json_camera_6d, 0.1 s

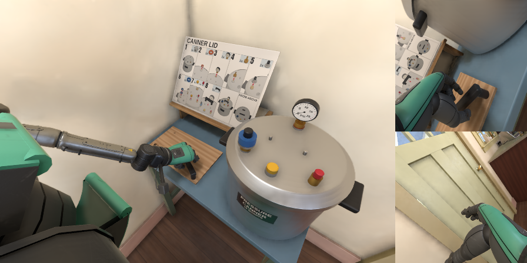R 572 284 112, 43 -52 74, 90 19 -39, 96, tips 15 -12 123, 21 106 124, 4 106 125, -13 107 122, -28 104 102. L -35 125 682, 11 42 90, -90 42 -9, 21, tips 15 -22 124, 15 -72 126, 6 -43 74, -10 -41 66, -22 -39 59. Base. Head 38 38. Camera 606, -7 -73 -68
{"right": {"position": [0.572, 0.284, 0.112], "rotation": [-0.060, -0.835, -0.547, 0.903, 0.188, -0.386], "gripper": 0.096, "thumb": [0.015, -0.012, 0.123], "index": [0.021, 0.106, 0.124], "middle": [0.004, 0.106, 0.125], "ring": [-0.013, 0.107, 0.122], "little": [-0.028, 0.104, 0.102]}, "left": {"position": [-0.035, 0.125, 0.682], "rotation": [0.416, 0.803, -0.426, -0.903, 0.419, -0.090], "gripper": 0.021, "thumb": [0.015, -0.022, 0.124], "index": [0.015, -0.072, 0.126], "middle": [0.006, -0.043, 0.074], "ring": [-0.010, -0.041, 0.066], "little": [-0.022, -0.039, 0.059]}, "base": [0.000, 0.000, 0.000], "head": [0.659, 0.661]}

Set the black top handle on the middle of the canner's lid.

{"right": {"position": [0.572, 0.284, 0.112], "rotation": [-0.060, -0.835, -0.547, 0.903, 0.188, -0.386], "gripper": 0.096, "thumb": [0.015, -0.012, 0.123], "index": [0.021, 0.106, 0.124], "middle": [0.004, 0.106, 0.125], "ring": [-0.013, 0.107, 0.122], "little": [-0.028, 0.104, 0.102]}, "left": {"position": [-0.035, 0.126, 0.682], "rotation": [0.414, 0.803, -0.429, -0.905, 0.416, -0.093], "gripper": 0.021, "thumb": [0.016, -0.022, 0.124], "index": [0.015, -0.072, 0.126], "middle": [0.006, -0.043, 0.074], "ring": [-0.010, -0.041, 0.065], "little": [-0.021, -0.039, 0.059]}, "base": [0.000, 0.000, 0.000], "head": [0.659, 0.661]}
